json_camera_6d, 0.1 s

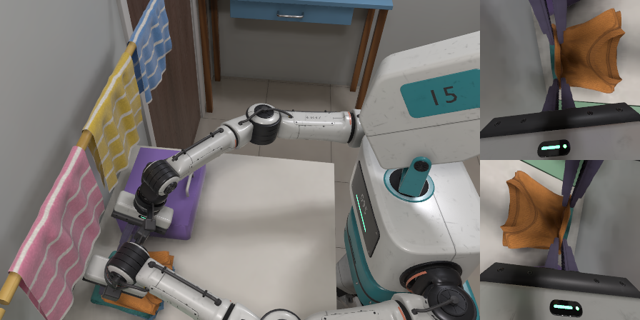R -286 222 1103, -45 71 54, -89 -37 -25, 8. L -308 301 1033, -40 43 81, 89 38 24, 7. Base. Camera 1054, 0 -67 -74
{"right": {"position": [-0.286, 0.222, 1.103], "rotation": [-0.024, 0.594, -0.804, -0.894, -0.373, -0.249], "gripper": 0.008}, "left": {"position": [-0.308, 0.301, 1.033], "rotation": [0.201, -0.822, 0.533, 0.894, 0.377, 0.243], "gripper": 0.007}, "base": [0.000, 0.000, 0.000]}

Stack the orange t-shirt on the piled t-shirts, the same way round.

{"right": {"position": [-0.294, 0.229, 1.114], "rotation": [-0.019, 0.593, -0.805, -0.880, -0.392, -0.268], "gripper": 0.008}, "left": {"position": [-0.316, 0.308, 1.044], "rotation": [0.207, -0.820, 0.534, 0.878, 0.397, 0.268], "gripper": 0.005}, "base": [0.000, 0.000, 0.000]}
